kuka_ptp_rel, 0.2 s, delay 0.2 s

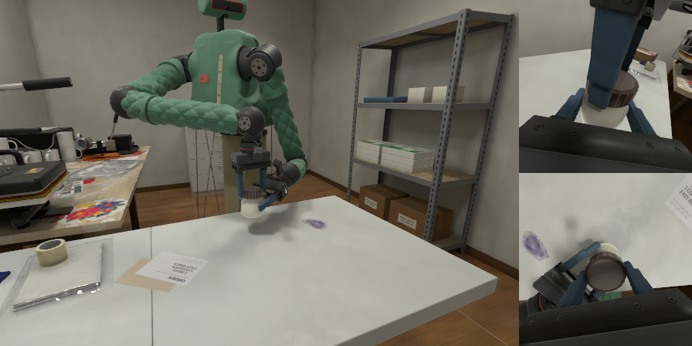R joints 72 -14 -97 79 -107 85 -140, 557 429 866, 0 0 -100, 82 -57 0, 65. L joints -25 9 23 123 -117 38 -47, 559 429 822, 94 -22 -24, -23 -97 0, 70. Torso joints 750. Camera 1238 801 1134, -86 -44 -26, -45 89 -2

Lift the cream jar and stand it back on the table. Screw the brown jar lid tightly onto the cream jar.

R: PTP_REL {A1 0.13, A2 0.03, A3 0.07, A4 0.18, A5 0.10, A6 0.09, A7 0.10}
R: GRIP(50.0)
L: GRIP(56.1)
